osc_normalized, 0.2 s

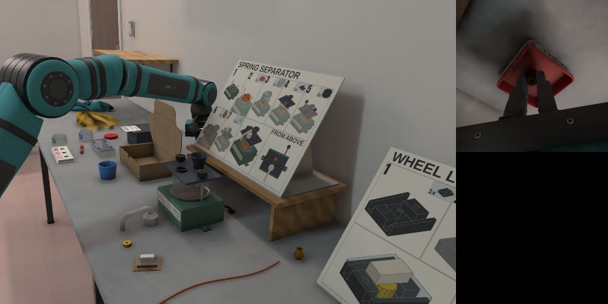R 900 462 39, 9 10 -99, -86 50 -3, 14. Camera 371 -646 463, 47 82 -32, 88 -48 5

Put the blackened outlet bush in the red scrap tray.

[0.001, -0.006, -0.009, 0.000, 0.000, 0.000, 0.51]
